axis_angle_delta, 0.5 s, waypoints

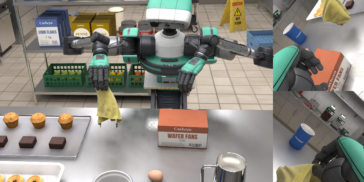R 576 -254 264, 42 5 -91, 90 13 42, 0, tips 15 43 123, 21 56 125, 4 54 124, -13 51 122, -28 52 109. L 448 67 198, 9 -10 -99, -73 67 -14, 26, tips 15 -26 124, 21 -67 125, 4 -68 125, -13 -68 122, -27 -70 109. Camera 1702 -12 872, -87 -9 -48, -8 100 -4

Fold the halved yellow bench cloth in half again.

right position: -0.2 -0.9 0.3; rotation: -0.19 0.04 -0.98 2.5; thumb: 0.1 0.5 -0.2; index: 0.0 -0.5 -0.2; middle: 0.0 -0.1 0.0; ring: 0.0 0.1 0.0; little: 0.0 0.0 0.0
left position: 0.0 0.0 0.0; gripper: 2.6; thumb: 0.0 0.0 0.0; index: 0.0 0.0 0.0; middle: 0.0 0.0 0.0; ring: 0.0 0.1 0.0; little: 0.0 0.0 0.0
